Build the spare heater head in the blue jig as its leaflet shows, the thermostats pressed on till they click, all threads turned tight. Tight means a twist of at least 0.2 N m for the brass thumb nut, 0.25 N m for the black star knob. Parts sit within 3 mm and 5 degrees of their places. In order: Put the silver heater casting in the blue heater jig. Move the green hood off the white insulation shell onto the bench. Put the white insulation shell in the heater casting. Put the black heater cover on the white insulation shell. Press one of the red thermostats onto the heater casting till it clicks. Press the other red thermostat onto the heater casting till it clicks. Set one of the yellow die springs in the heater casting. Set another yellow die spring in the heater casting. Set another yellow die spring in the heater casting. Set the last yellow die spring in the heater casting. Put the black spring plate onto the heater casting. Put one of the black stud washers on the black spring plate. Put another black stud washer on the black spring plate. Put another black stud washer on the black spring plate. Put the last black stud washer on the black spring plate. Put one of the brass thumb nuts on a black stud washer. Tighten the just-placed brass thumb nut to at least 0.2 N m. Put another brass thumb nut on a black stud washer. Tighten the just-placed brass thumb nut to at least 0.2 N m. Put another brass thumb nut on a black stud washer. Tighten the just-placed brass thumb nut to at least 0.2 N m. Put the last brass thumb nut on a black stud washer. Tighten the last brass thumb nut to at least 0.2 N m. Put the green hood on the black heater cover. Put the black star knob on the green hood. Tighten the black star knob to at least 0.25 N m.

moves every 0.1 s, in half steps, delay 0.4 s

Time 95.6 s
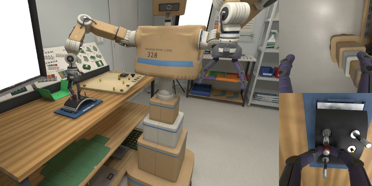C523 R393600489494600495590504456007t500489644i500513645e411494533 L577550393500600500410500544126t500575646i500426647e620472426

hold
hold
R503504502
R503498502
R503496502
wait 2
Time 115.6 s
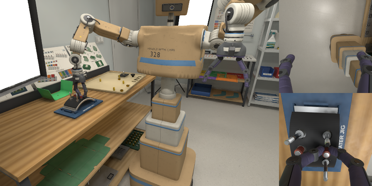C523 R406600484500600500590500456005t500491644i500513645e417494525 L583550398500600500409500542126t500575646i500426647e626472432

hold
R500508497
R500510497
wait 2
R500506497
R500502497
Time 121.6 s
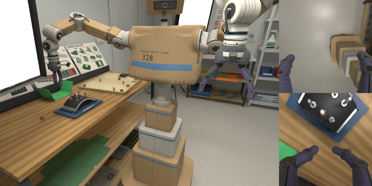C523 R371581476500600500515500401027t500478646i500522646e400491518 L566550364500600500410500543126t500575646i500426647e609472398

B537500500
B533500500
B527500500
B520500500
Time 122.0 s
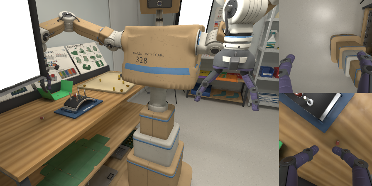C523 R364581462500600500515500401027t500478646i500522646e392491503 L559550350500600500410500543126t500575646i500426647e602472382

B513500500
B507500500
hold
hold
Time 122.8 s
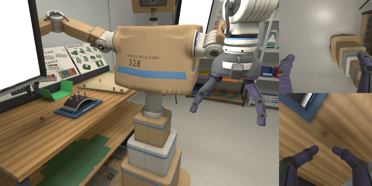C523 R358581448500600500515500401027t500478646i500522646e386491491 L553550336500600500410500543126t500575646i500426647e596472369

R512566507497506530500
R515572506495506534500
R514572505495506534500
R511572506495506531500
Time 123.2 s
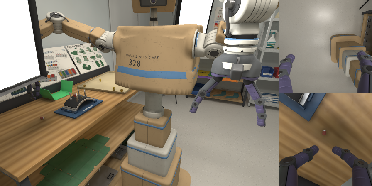C523 R358587448492600500513501401027t500478646i500522646e385495493 L553550336500600500410500543126t500575646i500426647e596472369

R506570505495504526500
R502564504497502518500
R498554503497500508500
R496542502498500503500
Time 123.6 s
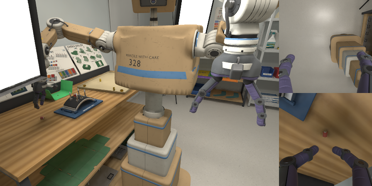C523 R360604449467594499508501400027t500478646i500522646e383501491 L553550336500600500410500543126t500575646i500426647e596472369

R496528502
R499512502
R500502500
Rt500502500i500497500
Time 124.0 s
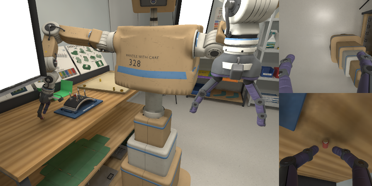C523 R359615450460591498507501400027t500478646i500522646e381507484 L553550336500600500410500543126t500575646i500426647e596472369

Rt500506499i500491498
Rt500511497i500486496
Rt500513496i500483494
Rt500512496i500486495
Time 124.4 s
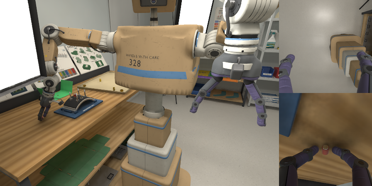C523 R358618450459591498507501400027t500477646i500521646e381508483 L553550336500600500410500543126t500575646i500426647e596472369

hold
Rt500510497i500488496
Rt500510497
R503496502i500487495
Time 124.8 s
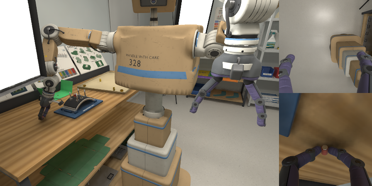C523 R358618450459591498507501400010t500484644i500511644e381508483 L553550336500600500410500543126t500575646i500426647e596472369

R503480502t500511496i500486494
R503458502
R503432502t500507498i500491497
R506412502500500500500t500505499i500493498
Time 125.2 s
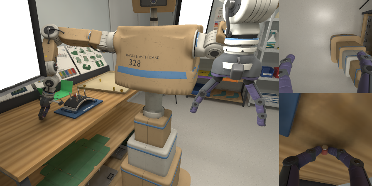C523 R358618450459591498507500400010t500485645i500511644e381508483 L553550336500600500410500543126t500575646i500426647e596472369

R506404502t500507498i500491497
R506404502500498500500t500508497i500488495
R503410502502492501500t500510496i500486494
R499420504506484502500t500511495i500485493
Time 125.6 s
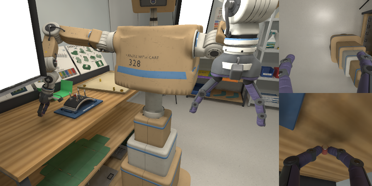C523 R359606450460591497507500400010t500485645i500512645e382503491 L553550336500600500410500543126t500575646i500426647e596472369

R495446504509468504500
R490472503511454506500t500512495i500484493
R486488502513444510500t500509497i500486495
R483494502513440512500t500511496i500485493e508512533
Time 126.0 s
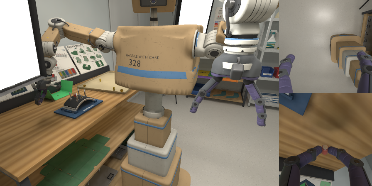C523 R360590449460591495512499401009t500486645i500512645e385497499 L553550336500600500410500543126t500575646i500426647e596472369

R483496502515438514500i500484493e510500530
R486498502514440515500t500512495i500483492e514486525
R486498502514440515500
R486496502514440518500
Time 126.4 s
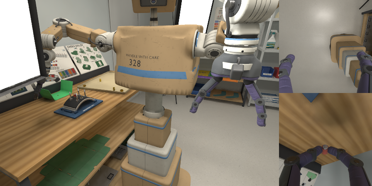C523 R356585449458590487549510413009t500486645i500511645e387499507 L553550336500600500410500543126t500575646i500426647e596472369

R484494501514440521500
R484496501513440522500
R484496501515440524500
R484496501516442525500
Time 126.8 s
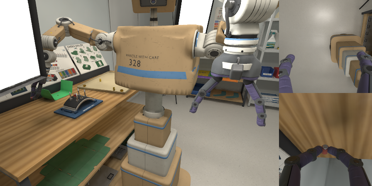C523 R353585449456587477579524443009t500486645i500511645e390496512 L553550336500600500410500543126t500575646i500426647e596472369

R486498499515444526500
R486498499514442528500
R486496499516444529500
R484496501516444532500
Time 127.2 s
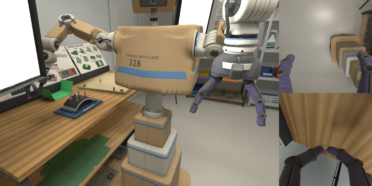C523 R349585449455583468589540478009t500486645i500511645e393493515 L553550336500600500410500543126t500575646i500426647e596472369

R486498499517446535500
R487498500517448535500
R486498502517448535500
R484496501515448536500
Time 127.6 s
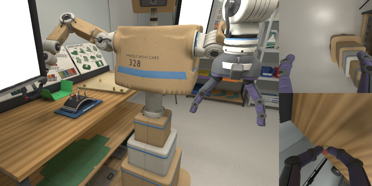C523 R346585448453578459580557518009t500486645i500511645e394492516 L553550336500600500410500543126t500575646i500426647e596472369

R486498499516450539500
R486498499517450540500
R486498499518452543500
R486498499518454543500
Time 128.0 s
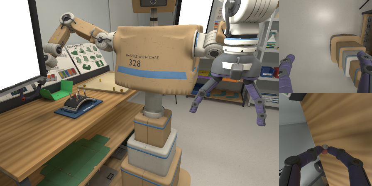C523 R342585447452572450551569551009t500486645i500511645e394493517 L553550336500600500410500543126t500575646i500426647e596472369

R486498499517456545500
R486496499517458545500
R486498499517458548500
R484498501517460548500
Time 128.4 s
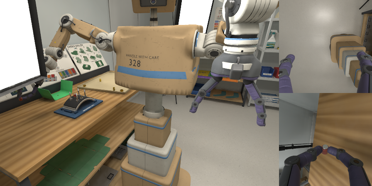C523 R339585447451565442509570571009t500486645i500511645e393495516 L553550336500600500410500543126t500575646i500426647e596472369

R486498499517460550500
R486496499517462550500
R486498499517464550500
R486498499517466550500
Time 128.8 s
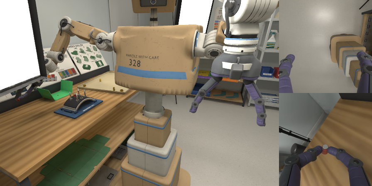C523 R334585446451556433460554574008t500486645i500511645e391499516 L553550336500600500410500543126t500575646i500426647e596472369

R487506500516470549500t500508497i500489495
R487516500514474545500t500509497i500487495
R493542500509482532500t500508497i500489495
R497568500506490519500t500505498i500494498
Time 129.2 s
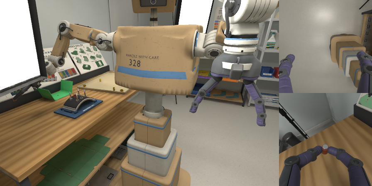C523 R331585446451547427427524564008t500486645i500511645e389505515 L553550336500600500410500543126t500575646i500426647e596472369

R500582500t500506498i500492497
R502586501
R503584502t500507497i500490496
R503572502t500509496i500488495
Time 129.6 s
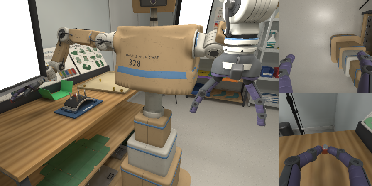C523 R329592445451541423416502554009t500486646i500511645e387517513 L553550336500600500410500543126t500575646i500426647e596472369

R504556501t500510496i500486494
R503536500t500511496i500484493
R502516501t500509496i500486494
Rt500505498i500492497
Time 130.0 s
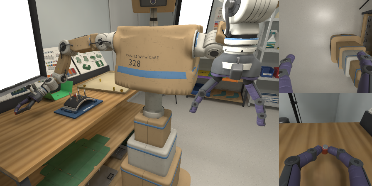C523 R328610446451541423416500554009t500486646i500512645e388535511 L553550336500600500410500543126t500575646i500426647e596472369

Ri500493497
hold
hold
R503498500
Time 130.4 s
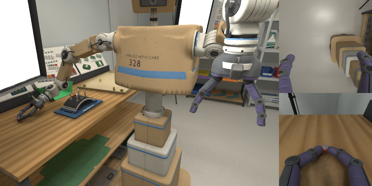C523 R329617445451541423416500554009t500486646i500511645e389541510 L553550336500600500410500543126t500575646i500426647e596472369

hold
R504500501
R504500501
R504502501
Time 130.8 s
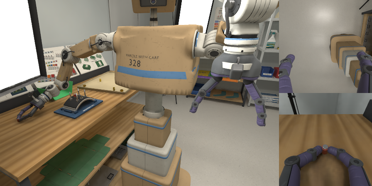C523 R329617445451541423416500554009t500486646i500512645e389541510 L553550336500600500410500543126t500575646i500426647e596472369

R502502501
R502502501
R502496501t500507498i500492497
Rt500508497i500491496
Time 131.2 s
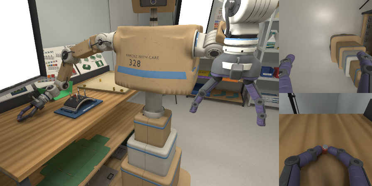C523 R329618445451541423416500554009t500486646i500512645e389542510 L553550336500600500410500543126t500575646i500426647e596472369

hold
R503496500i500490496
hold
hold
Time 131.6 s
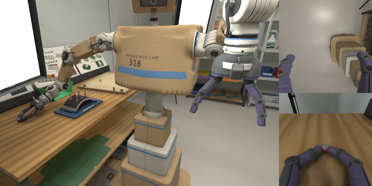C523 R329618445451541423416500554009t500486646i500511645e389542510 L553550336500600500410500543126t500575646i500426647e596472369

Rt500506498i500492498
R502496501500498500500t500502499i500497499
Rt500499500i500501500
Rt500497500i500503500
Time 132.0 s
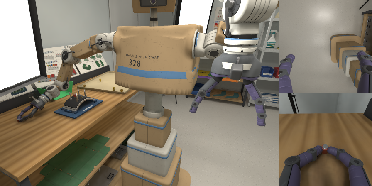C523 R329618445451541423416500554009t500486646i500511645e389542510 L553550336500600500410500543126t500575646i500426647e596472369

Rt500495500i500505500
Rt500493500i500508501
R503496500t500495500
Rt500498500
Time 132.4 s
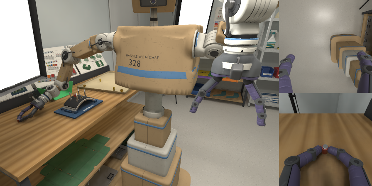C523 R329618445451541423415500553012t500484646i500513646e389542510 L553550336500600500410500543126t500575646i500426647e596472369

R502494501
R502478501
R503454502i500501500
R506424502508500496500
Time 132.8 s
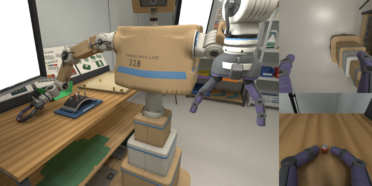C523 R329618445451541423415500553026t500478646i500520646e389542510 L553550336500600500410500543126t500575646i500426647e596472369

R513402502518498489500
R525396504538498476500
R538410506555498463500
R544412508568498456500
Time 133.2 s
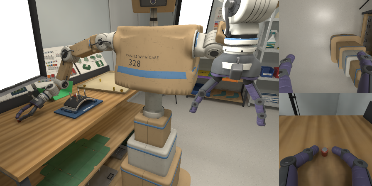C523 R329611445451543424416500554026t500478646i500521646e387532511 L553550336500600500410500543126t500575646i500426647e596472369

R544416511572498454500e514390458
R542416514572500454500e502408414
R542420511571502455500e498418369
R540432503559514457500
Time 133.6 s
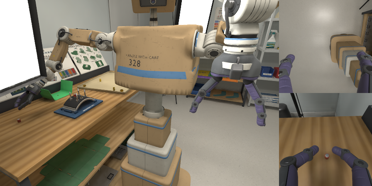C523 R334595446462569439415500553027t500478646i500521646e389500513 L553550336500600500410500543126t500575646i500426647e596472369

R537448497546532462500
R526464499528554473500
R513484500511570488500
R505494504502580497500
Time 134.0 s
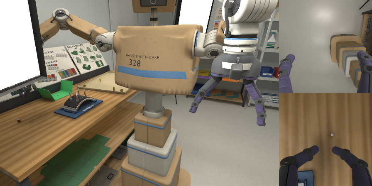C523 R343578450490598486417500556027t500478646i500521646e390483493 L553550336500600500410500543126t500575646i500426647e596472369

R502498504501584498500
R502496501500586500500
R503496500500584500500
R503496500500582500500
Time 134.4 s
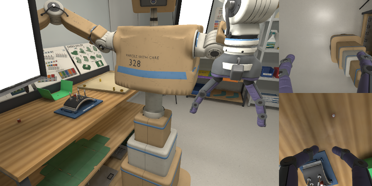C523 R347574450500600499450500587027t500478646i500521646e390482482 L553550336500600500410500543126t500575646i500426647e596472369

R503498502500584500500
R503496502500584500500
R504496501500584500500
R503496500500582500500
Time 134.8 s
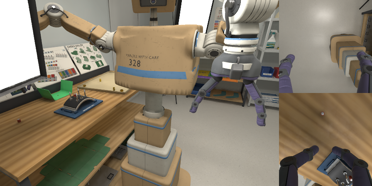C523 R347574450500600500509500600027t500478646i500521646e389484484 L553550336500600500410500543126t500575646i500426647e596472369

R503498500500582500500
R503496502500586500500
R503496502500586500500
R503496502500584500500
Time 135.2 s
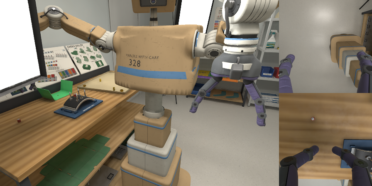C523 R347574450500600500558500582027t500478646i500521646e388487485 L553550336500600500410500543126t500575646i500426647e596472369

R503498502500584500500
R504496501500584500500e502498491
R504496501500584500500
R504496501500584500500e502496491
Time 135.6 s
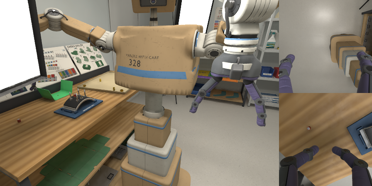C523 R347574450500600500596500527027t500478646i500521646e386489486 L553550336500600500410500543126t500575646i500426647e596472369

R502496501500586500500
R502496501500584500500e500498490
R503496502500580500500
R504496501500568500500
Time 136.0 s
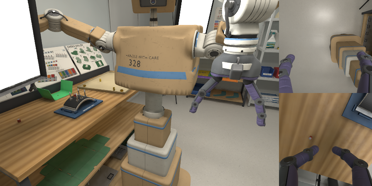C523 R347574450500600500597500475027t500478646i500521646e386490486 L553550336500600500410500543126t500575646i500426647e596472369

R503496502500550500500e500500493
R503498502500528500500
hold
hold
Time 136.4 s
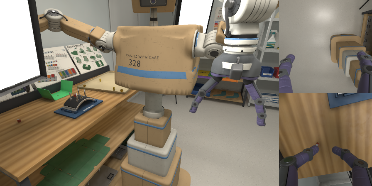C523 R347574450500600500563500422027t500478646i500521646e386490485 L553550336500600500410500543126t500575646i500426647e596472369

hold
hold
hold
R506496502
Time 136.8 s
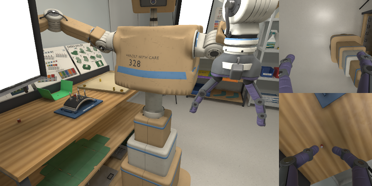C523 R347574450500600500553500415027t500478646i500521646e386490485 L553550336500600500410500543126t500575646i500426647e596472369

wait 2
R499498512500490500500i500501500
R495504524500478500500
R489510542500464500500
R483516552499452502500
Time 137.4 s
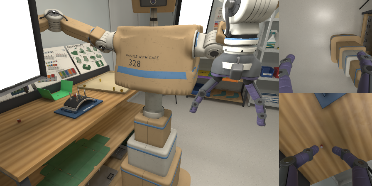C523 R347574450500600500553500415027t500478646i500521646e386490485 L553550336500600500410500543126t500575646i500426647e596472369

R481516558499446502500
R483516557500448500500
R487512545502458501500
R492508531502472501500
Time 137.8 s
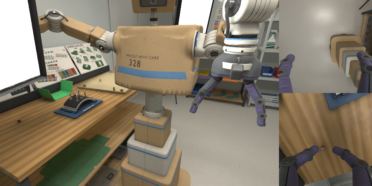C523 R343578459500600500575500434027t500478646i500522646e386491490 L553550336500600500410500543126t500575646i500426647e596472369

R498502516502486501500
hold
hold
hold
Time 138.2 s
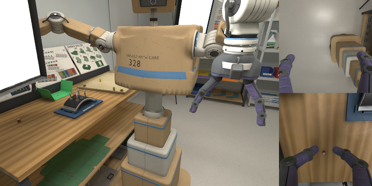C523 R341580466500600500589500455028t500478646i500522646e386492494 L553550336500600500410500543126t500575646i500426647e596472369

B502500500
B510500500
B520499500
R501496496500498500500 B529499500
B535499500
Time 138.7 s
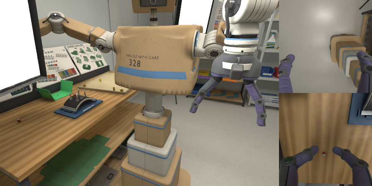C523 R340581467500600500590500456028t500478646i500522646e386492493 L553550336500600500410500543126t500575646i500426647e596472369

R503496500 B539498500
B539498500
B536499500
B529499499
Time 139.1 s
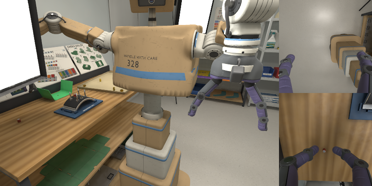C523 R335581457500600500590500457028t500478646i500522646e381492483 L548550326500600500410500543126t500575646i500426647e590472359

B519499500
B509500500
hold
hold
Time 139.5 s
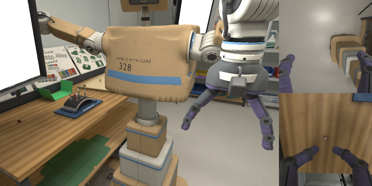C523 R328581444500600500590500457028t500478646i500522646e374492472 L541551313500600501410500543126t500575646i500426647e584472347

hold
hold
hold
hold
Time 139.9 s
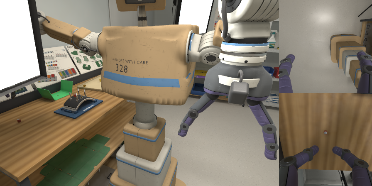C523 R328580443500600500590500457028t500478646i500522646e373492470 L540550312500600500410500543126t500575646i500426647e583472345

hold
hold
hold
hold
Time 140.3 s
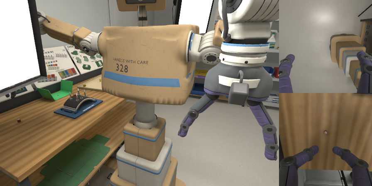C523 R328581443500600500590500457028t500478646i500522646e373492469 L540550311500600500410500543126t500575646i500426647e583472345

R503516502
R503536502
R503556502
R504564501
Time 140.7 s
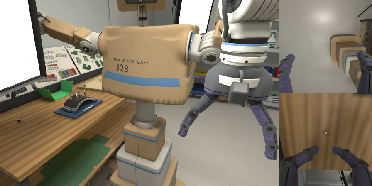C523 R328581443500600500590500457028t500478646i500522646e373492469 L540550311500600500410500543126t500575646i500426647e583472345

R503570502
R503570502
R503570502
R503568502
